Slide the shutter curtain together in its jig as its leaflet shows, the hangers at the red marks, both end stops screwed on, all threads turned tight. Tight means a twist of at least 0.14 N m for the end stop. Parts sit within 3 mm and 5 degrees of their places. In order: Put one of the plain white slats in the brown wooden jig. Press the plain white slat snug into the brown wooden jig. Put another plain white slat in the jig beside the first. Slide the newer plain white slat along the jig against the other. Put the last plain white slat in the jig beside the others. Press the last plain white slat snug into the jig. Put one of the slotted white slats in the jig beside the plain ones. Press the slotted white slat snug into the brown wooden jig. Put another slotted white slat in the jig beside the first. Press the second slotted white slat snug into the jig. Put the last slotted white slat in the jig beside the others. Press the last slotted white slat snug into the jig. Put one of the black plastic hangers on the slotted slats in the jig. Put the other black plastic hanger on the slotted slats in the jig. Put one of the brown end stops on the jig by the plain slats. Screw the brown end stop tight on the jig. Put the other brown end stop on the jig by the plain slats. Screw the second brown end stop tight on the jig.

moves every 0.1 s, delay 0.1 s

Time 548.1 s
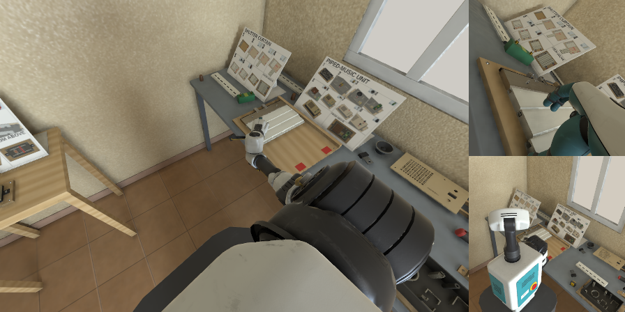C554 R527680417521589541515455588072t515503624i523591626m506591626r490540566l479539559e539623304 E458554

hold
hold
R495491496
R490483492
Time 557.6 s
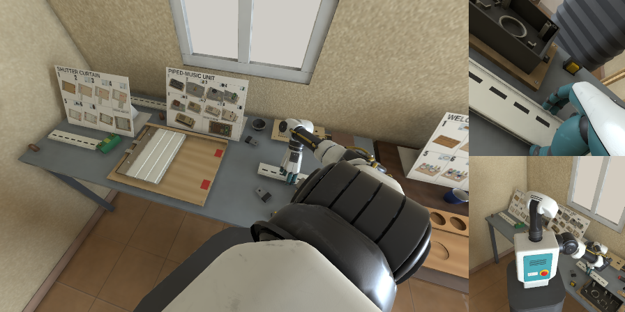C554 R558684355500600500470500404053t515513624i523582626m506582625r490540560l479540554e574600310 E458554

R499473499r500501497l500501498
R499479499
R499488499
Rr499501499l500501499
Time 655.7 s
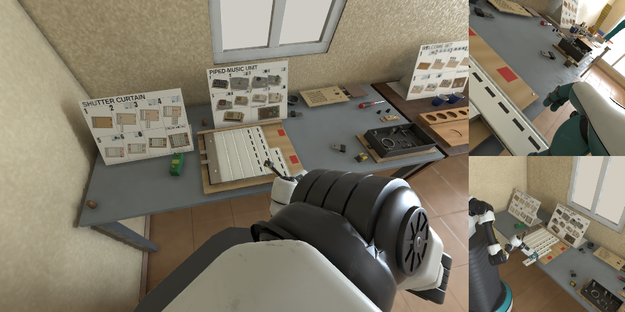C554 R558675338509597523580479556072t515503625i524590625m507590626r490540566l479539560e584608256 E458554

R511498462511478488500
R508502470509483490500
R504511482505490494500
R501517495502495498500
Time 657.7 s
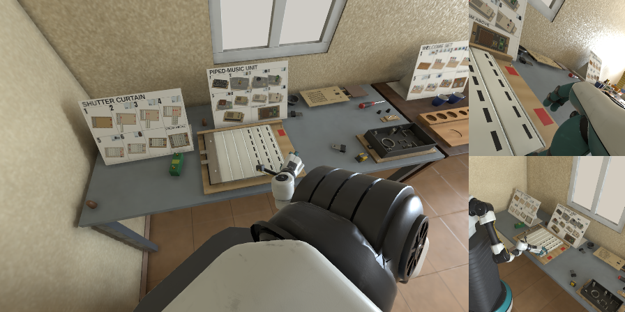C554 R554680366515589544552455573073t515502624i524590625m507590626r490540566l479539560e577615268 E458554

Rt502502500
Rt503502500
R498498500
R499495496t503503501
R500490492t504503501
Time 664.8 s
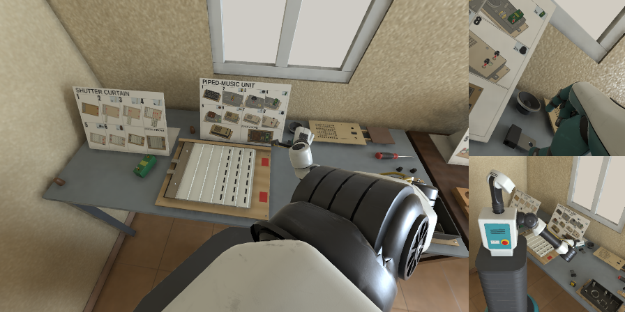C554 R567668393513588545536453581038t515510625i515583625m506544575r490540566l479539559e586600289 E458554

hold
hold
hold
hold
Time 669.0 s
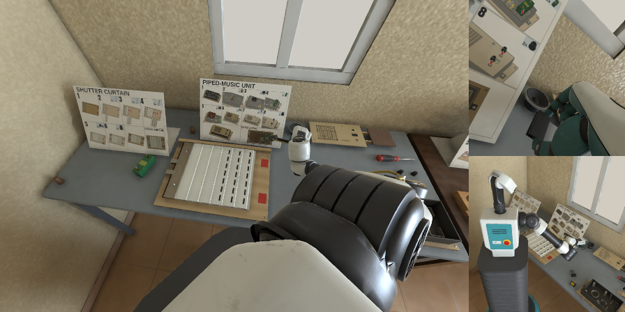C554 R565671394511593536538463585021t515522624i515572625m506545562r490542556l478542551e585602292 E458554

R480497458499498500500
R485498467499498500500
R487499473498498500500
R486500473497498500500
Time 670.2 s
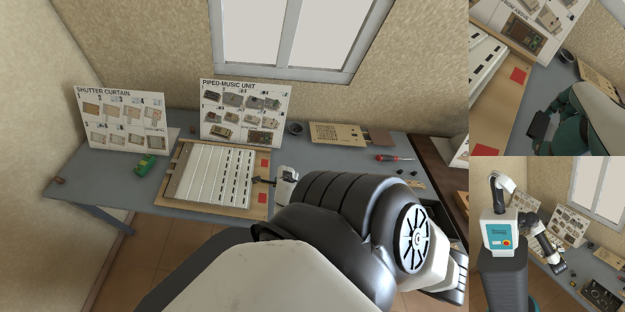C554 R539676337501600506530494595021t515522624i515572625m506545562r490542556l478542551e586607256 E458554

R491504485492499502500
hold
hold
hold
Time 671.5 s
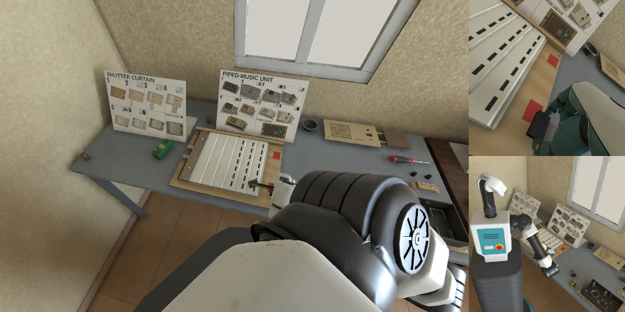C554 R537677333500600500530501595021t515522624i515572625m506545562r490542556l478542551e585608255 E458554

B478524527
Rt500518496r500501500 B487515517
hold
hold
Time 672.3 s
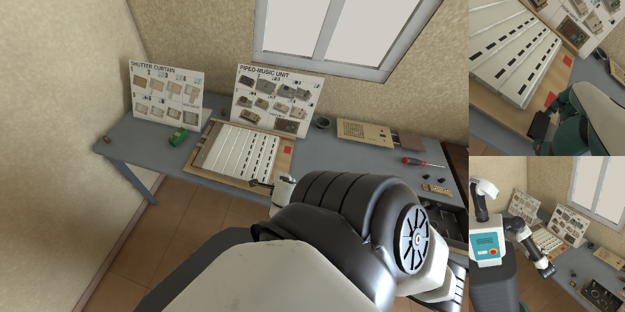C554 R537677333499600499530501596021t514522624i515572625m506545562r490543556l478542551e585607254 E458554

hold
hold
hold
hold
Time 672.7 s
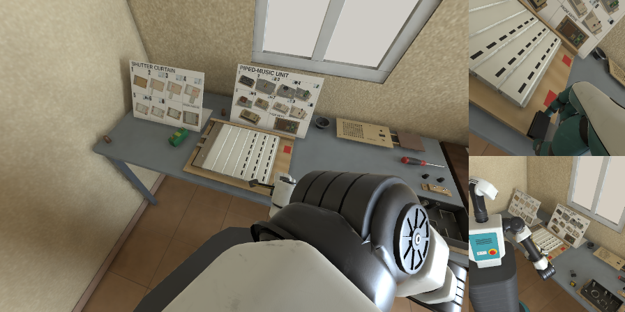C554 R537677333499600499530501596021t514522624i515572625m506545562r490543556l478542551e585607255 E458554

R491502501499501500500
R484506502498501500500
R483511502
R488514503499500500500
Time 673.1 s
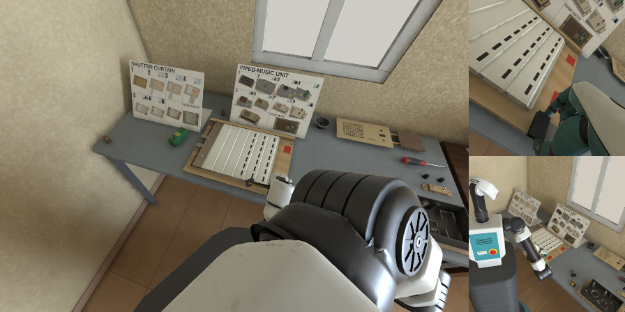C554 R533679334499600498530503595021t514522624i515572625m506545562r490543556l478542551e580612253 E458554

R493514503
R498510504
R501506505t503518496
R501501507
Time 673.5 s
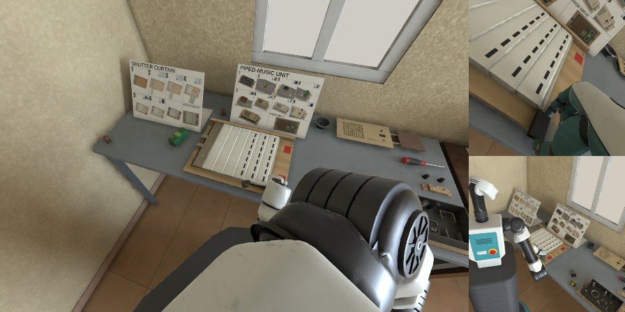C554 R532685335499600497530503595021t514522624i515571625m506545562r490543556l478542551e574617252 E458554

R501500507
R501500507
R501500505
hold
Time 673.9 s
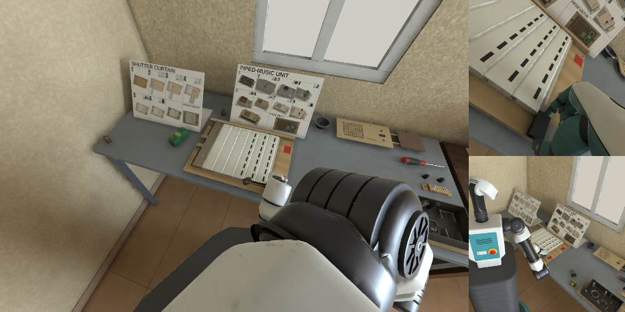C554 R532685338499600497530503595021t515522625i515571625m506545562r490543556l478542551e575616255 E458554

hold
hold
R502501507500499500500
R504501516501498500500
R508500525502498500500
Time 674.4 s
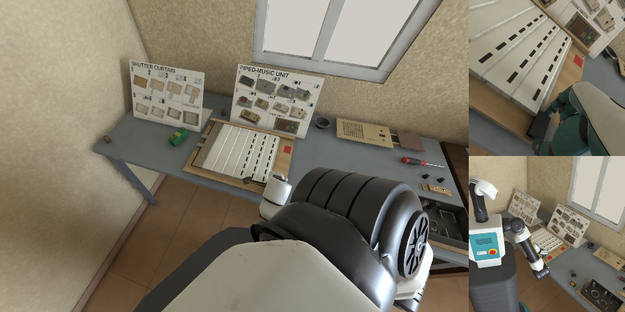C554 R533685339499600498530503595021t515522625i515571625m506545562r490543556l478542551e576616257 E458554

R510500531
R511500536
R511500538
R512500538500500499500
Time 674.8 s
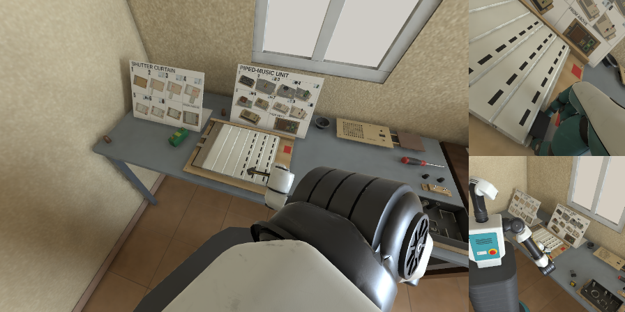C554 R537685353499600499528501596021t515522625i515571625m506545562r490543556l478542551e581612272 E458554

R512500538t501518496
R512500538
R512500538
R512500538
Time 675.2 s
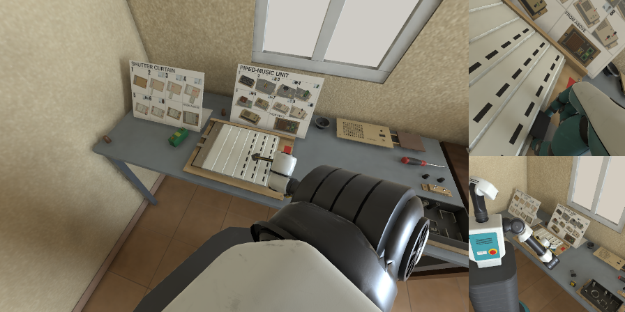C554 R542685367499600499528501596021t515522625i515571625m506545562r490543556l478542551e581611281 E458554

R512500538
R513501538
R513500538
R512500537
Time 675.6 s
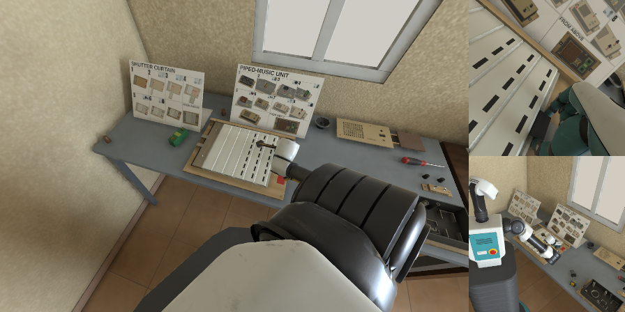C554 R547685382499600499528501596021t515522625i515571625m506545562r490543556l478542551e577610291 E458554

R510501533
R507500524
R505500516
R503500508
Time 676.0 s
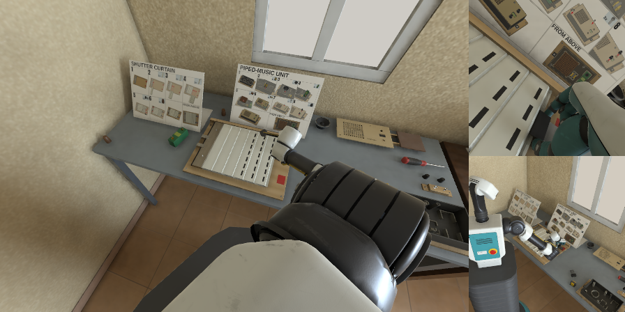C554 R552685395499600499528501596021t515522625i515571625m506545562r490543556l478542551e571611299 E458554

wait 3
Rt500509498i501491498
Rt499500500i500499500
Rt500498500i500502500
Rt500496500i500504500
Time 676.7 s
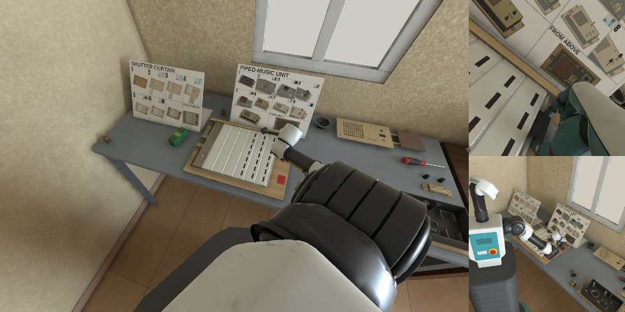C554 R552685397499600500528501596023t515520625i514572625m506545562r490543556l478542551e569611300 E458554

R499500498t500491500i500510500m500499503r500499502l500499501
Rt500491500i500511500m500499506r500500504l501497503
Rt500495500i500511500r500499504l500499504
Ri501507500m500500506r500497504l500499503
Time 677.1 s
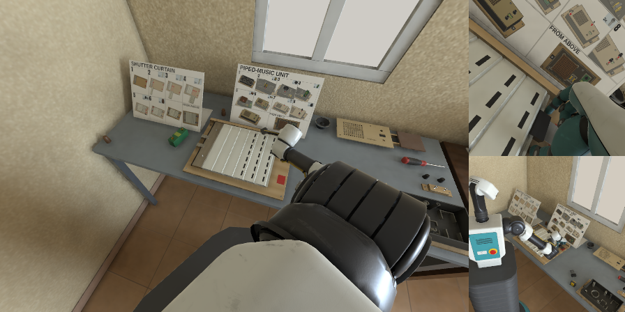C554 R552685397499600500528500596036t515512625i515581625m506544567r490542559l478540553e569612300 E458554

Rt501501500m500500505r500498504l501499505
Rm500499505r500499505
R499494500t500501500i500501500l501500504
R500485499l500500501
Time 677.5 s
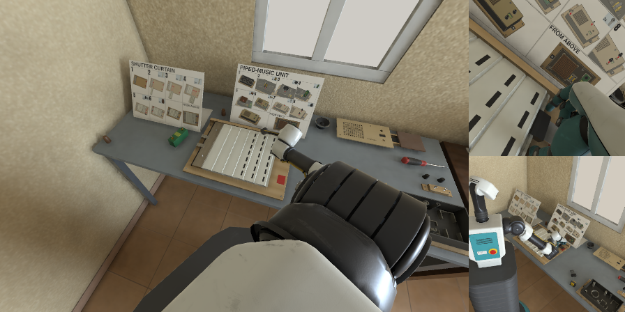C554 R552685397500600500528500596037t515512625i515585625m506544573r490540565l479539558e569612300 E458554

R500478499i500497500l500500501
R499477499i500496500
R499481498499497500500t500497500i500499500
R498485497499492500500
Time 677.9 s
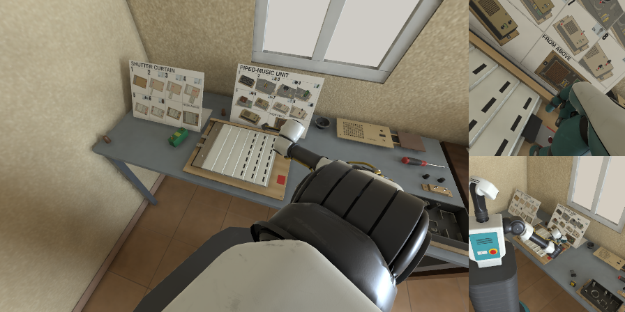C554 R552677397500600500528501596035t515512625i515582625m506543574r490540566l479539559e575607300 E458554

R497489495498484500500
R496493493498476501500
R496496491497471501500
R496497490498469501500
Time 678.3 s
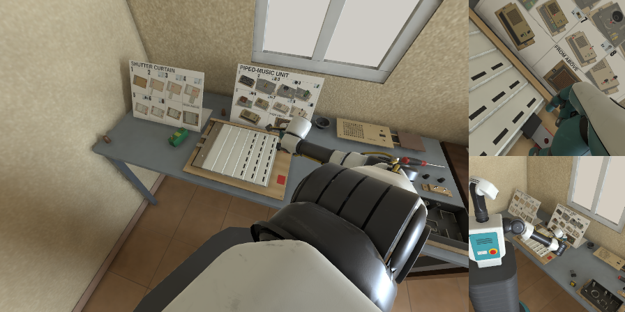C554 R551674394500600496497504600039t515510625i515584625m506543574r490540566l479539560e584595302 E458554

R496496489498469501500
R496496488499468501500
R496496489500470501500
R497496489500474501500
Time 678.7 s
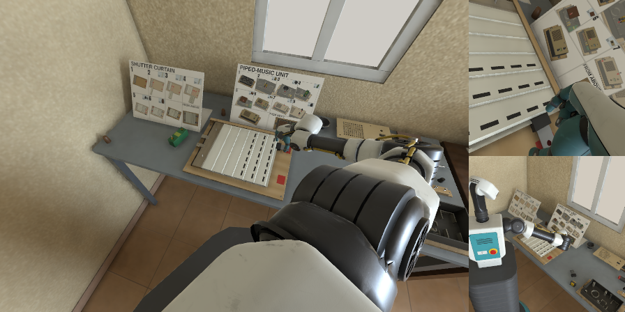C554 R550674390501600495459505591039t515510625i515584625m506543574r490540566l479539560e588586305 E458554

R498496490500477501500
R498496489500478500500
R498496489500477500500
R497496488500477500500
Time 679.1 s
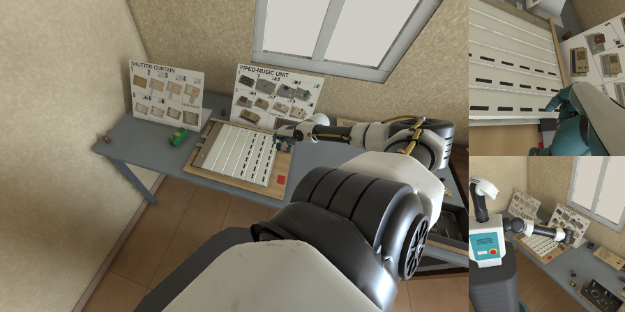C554 R550673386502600496428504570039t515510625i515584625m506543574r490540566l479539560e588574312 E458554

R496495488500475501500
R496495486501473501500
R497495485501470500500
R498495484502469500500
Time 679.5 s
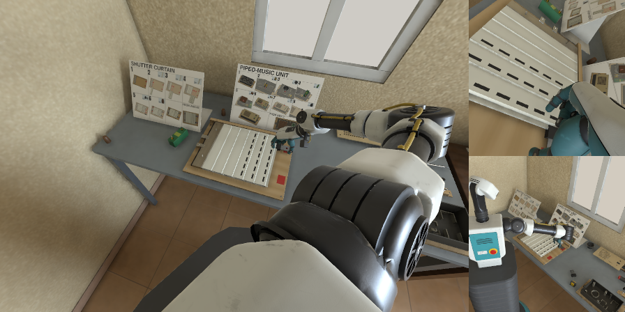C554 R549672382502600498410503544039t515510625i515584625m506543574r490540566l479539560e587572315 E458554

R498495483502468500500
R498496482502468499500
R498496483502469498500
R498496483503469498500
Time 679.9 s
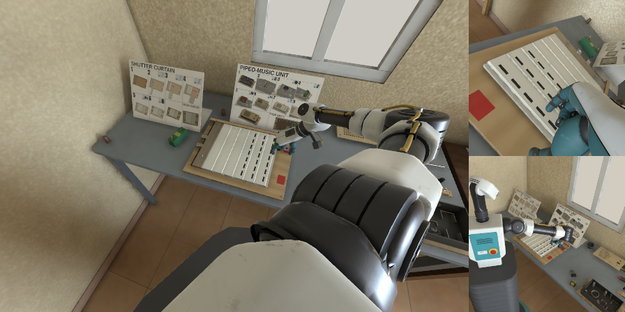C554 R549671376503600503400503500039t515510625i515584625m506543574r490540566l479539560e586574315 E458554

R499496483503469498500
R499496483502471498500
R499496486502476498500
R498497489502482498500
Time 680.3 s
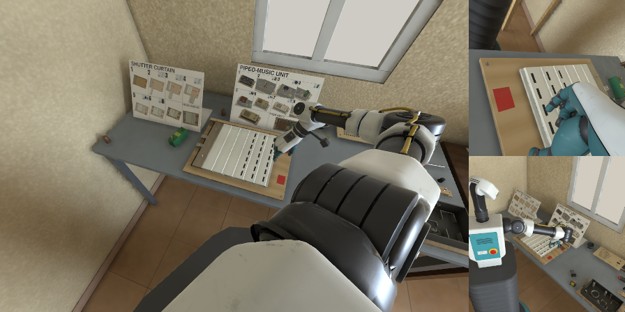C554 R548670369503600508409507459039t515510625i515584625m506543574r490540566l479539560e585576315 E458554

R499498490501483497500
R499498488501481497500
R498497486502476497500
R498497483503472496500
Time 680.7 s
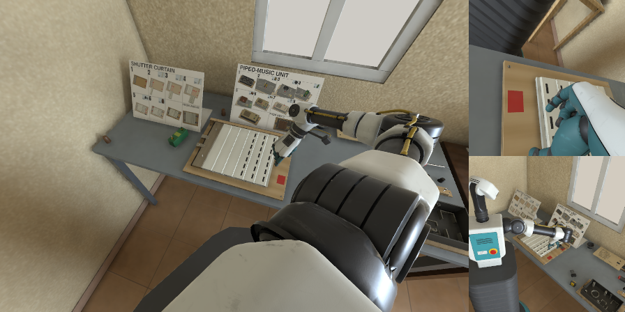C554 R548670365504599512423511437039t515510625i515584625m506543574r490540566l479539560e585577315 E458554

R498498485503475496500
R499498488502481496500
R499498493501489498500
hold
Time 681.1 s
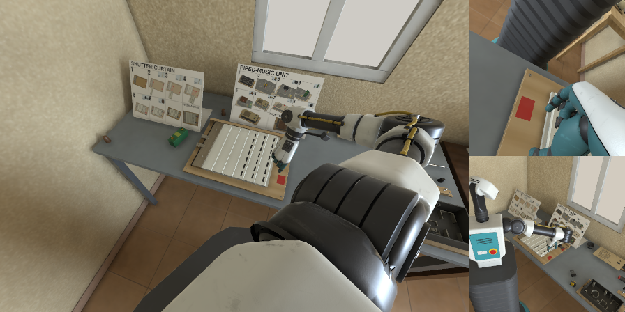C554 R548670360505598517448517416039t515510625i515584625m506543574r490540566l479539560e586577314 E458554

hold
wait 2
R499498498
hold
hold
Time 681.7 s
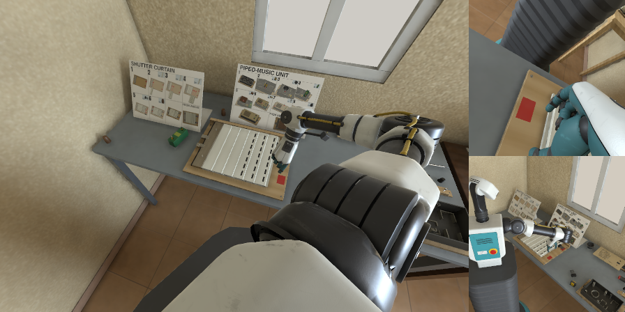C554 R548670360504598517449517415039t515510625i515584625m506543574r490540566l479539560e586577314 E458554

hold
B500499498
B498496488
B496490472
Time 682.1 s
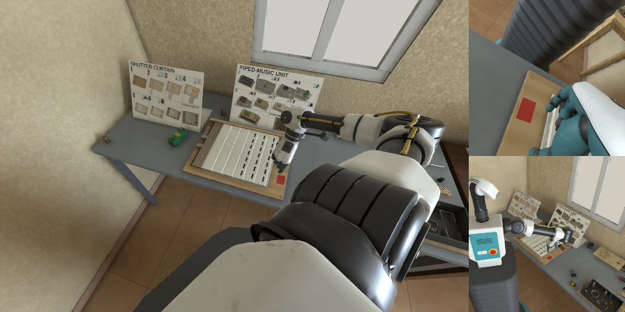C554 R548670360504598517449517415039t515510625i515584625m506543574r490540566l479539560e586577314 E458554

B493484455
B491479442
B489476433
B489475430
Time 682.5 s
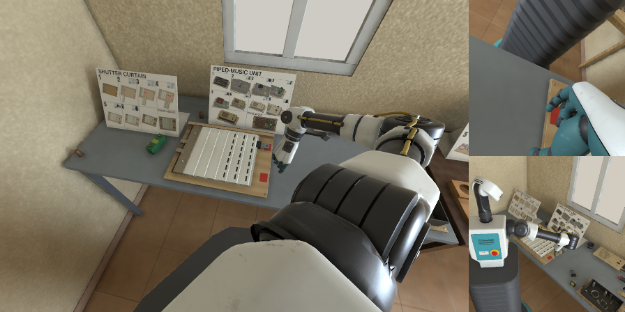C554 R549670360505599517449517415039t515510625i515584625m506543574r490540566l479539560e583577315 E458554

B489477433
B490480442
B493485457
B496490473
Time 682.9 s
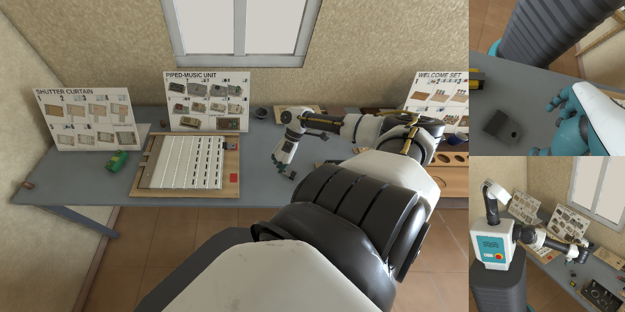C554 R547670360504598517449516415039t515510625i515584625m506543574r490540566l479539560e585577314 E458554

hold
hold
hold
hold
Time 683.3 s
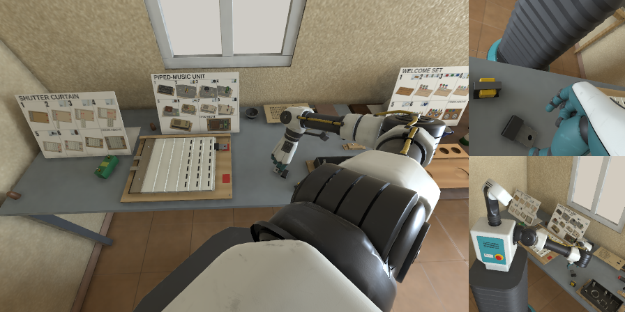C554 R547670360504598517449517415039t515510625i515584625m506543574r490540566l479539560e586577314 E458554

hold
R505506501497500501500t500503500i500497500
R508514502494500502500i500496500
R510524503490500503500t501509500i501491500m500500498r500500498l500501498
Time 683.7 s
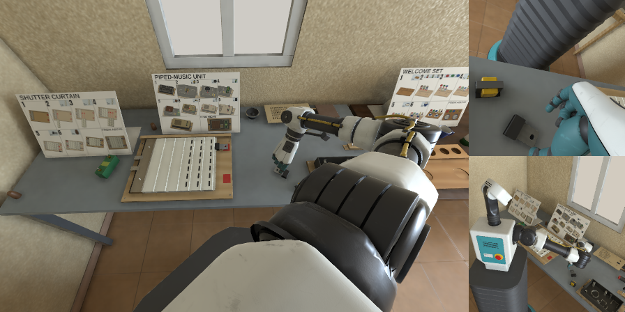C554 R549672360503599514449514415037t515511625i515582625m506543574r490540566l479539560e585579314 E458554

R512528503489499502500t500502500i500497500m500501500r499500500l500501500
R507526501491499502500i499502500m500500501r500500501l500500501
R503519499495500500500i499504500
R501514499498500499500
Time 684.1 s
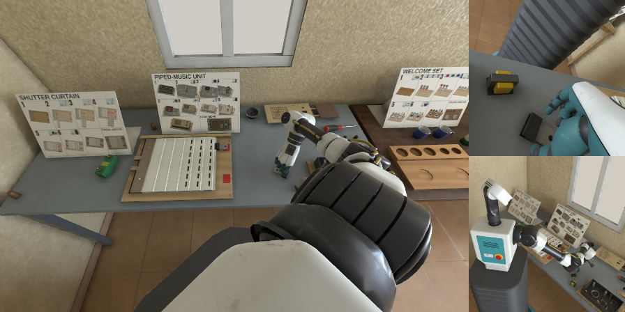C554 R553683361499600501449500414032t515514625i515579625m506544574r490540566l479539560e572600312 E458554

R500512499
R499507499
R499502499
hold
